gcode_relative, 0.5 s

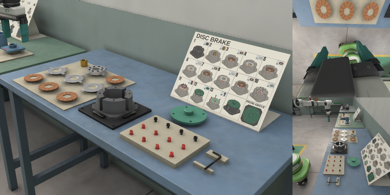R 726 103 251, 0 0 -100, 0 -100 0, 94. Base. Camera -149 -1030 641, 77 46 -43, 52 -85 3

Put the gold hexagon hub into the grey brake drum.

M100 (base) 84.1 -4.3 -4.5
